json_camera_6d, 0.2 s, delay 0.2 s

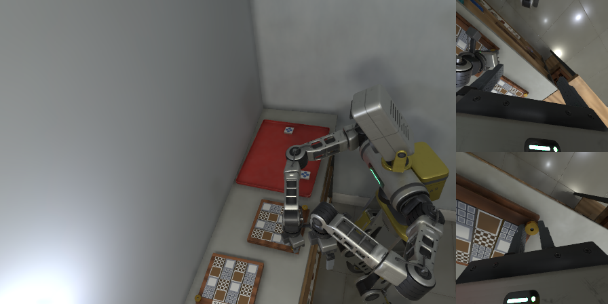R 274 395 1566, 17 69 70, 34 63 -70, 26. L 317 329 1260, 16 69 71, 19 68 -71, 110. Base. Camera 1466, -16 -69 -71
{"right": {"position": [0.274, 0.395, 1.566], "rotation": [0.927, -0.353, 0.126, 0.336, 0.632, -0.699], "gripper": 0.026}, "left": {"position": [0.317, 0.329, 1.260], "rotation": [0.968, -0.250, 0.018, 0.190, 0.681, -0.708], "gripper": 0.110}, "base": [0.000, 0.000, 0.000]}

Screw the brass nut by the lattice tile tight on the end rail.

{"right": {"position": [0.274, 0.394, 1.566], "rotation": [0.852, 0.261, -0.455, -0.498, 0.674, -0.546], "gripper": 0.000}, "left": {"position": [0.318, 0.329, 1.260], "rotation": [0.968, -0.250, 0.018, 0.190, 0.681, -0.708], "gripper": 0.110}, "base": [0.000, 0.000, 0.000]}
